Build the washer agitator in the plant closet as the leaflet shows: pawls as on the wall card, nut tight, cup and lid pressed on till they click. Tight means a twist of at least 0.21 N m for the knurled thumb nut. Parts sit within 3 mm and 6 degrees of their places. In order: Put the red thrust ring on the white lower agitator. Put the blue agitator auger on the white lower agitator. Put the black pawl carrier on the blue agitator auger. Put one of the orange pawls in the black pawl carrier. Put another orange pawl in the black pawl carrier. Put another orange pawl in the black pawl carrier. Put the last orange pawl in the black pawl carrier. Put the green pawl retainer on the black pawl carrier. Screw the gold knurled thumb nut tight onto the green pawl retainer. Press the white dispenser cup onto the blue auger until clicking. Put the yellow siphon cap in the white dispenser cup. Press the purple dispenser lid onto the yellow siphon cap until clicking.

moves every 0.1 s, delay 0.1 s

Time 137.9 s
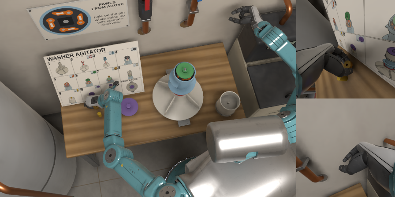C571 R592785436426557535542500591007t515531624i515562626m507544574e668802366 L439875370500600500599500489023t515473625i524435626m506435626e472812296

L509468492500524499500t500492498e472491467
L514459491500531499500t500491498m500504498e468485462
L517449490500534500500i500504499m500505498e470480464
L519443492500532499500t501491498e475477471
L520440496500528499500e480475481
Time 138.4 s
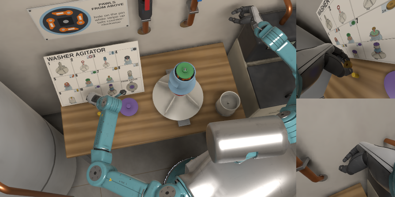C571 R592785436426557535542500591007t515531624i515562626m507544574e668802366 L445854366499600500582501443023t515473624i524435626m506435625e458807280

L520440499499524499500i499504499e486475491
L521441503499521499500e490476501
L523441507500518499500e494476509
L525443510500515499500
L528445514500513500500
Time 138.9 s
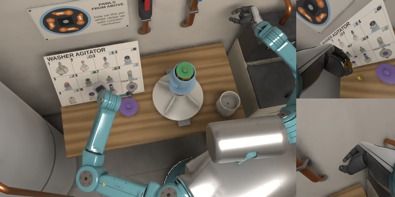C571 R592785436426557535542500591007t515531624i515562626m507544574e668802366 L457823366500600500554500416023t515473624i524435625m506435625e451794276

L533450517500511500500
L537453519500510500500
L543458520500509499500
L548464520500507499500
L552472519500506500500
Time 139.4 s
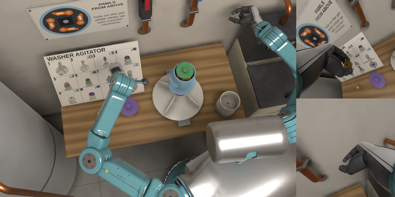C571 R592785436426557535542500591007t515531624i515562626m507544574e668802366 L476798375500600500537500407023t515473624i524435625m506435625e455784292

L556479516500505500500e523483534
L558485513500504500500e525485532
L560489510500504500500e528488531
L561493508500504500500e528488528
L562497506500503500500e526478523
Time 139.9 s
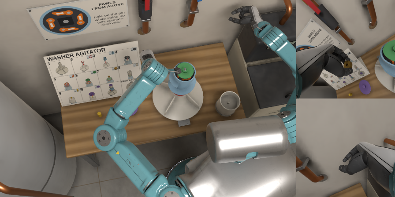C571 R592785436426557535542500591007t515531624i515562626m507544574e668802366 L507789382500600500529500404023t515473624i524435625m506435625e468776309

L559500503500502500500e522469517
L554501500e521467513
L544502499500501499500e521473511
L535502499
L525502499500501499500
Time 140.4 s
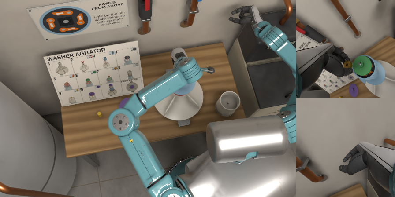C571 R592785436426557535542500591007t515531624i515562626m507544574e668802366 L535789382500600500526500404023t515473624i524435625m506435625e481762319

L517501499
L508500500
hold
hold
L500503501
L500505501
